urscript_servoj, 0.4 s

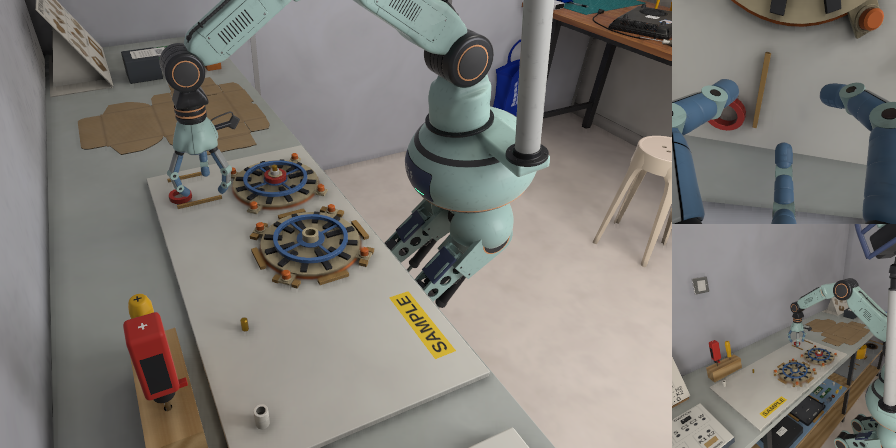R joints -5 38 76 0 56 -75, 573 51 77, 0 1 -100, 17 98 1, 74, tips 0 -50 147, 37 21 147, -36 21 147. Torso joints 224. Base. Camera 603 1040 678, -25 -76 -60, -95 32 0
servoj([-0.0839, 0.6649, 1.3251, -0.0080, 0.9834, -1.3082])
rq_move(123)
set_thumb([0.000, -0.050, 0.147])
set_index([0.037, 0.021, 0.147])
set_middle([-0.036, 0.021, 0.147])
set_torso([0.224])
set_base([0.000, 0.000, 0.0000])

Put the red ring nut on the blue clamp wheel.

servoj([0.0048, 0.7881, 1.0802, 0.0077, 1.0982, -1.7290])
rq_move(144)
set_thumb([0.000, -0.041, 0.147])
set_index([0.033, 0.019, 0.147])
set_middle([-0.034, 0.019, 0.147])
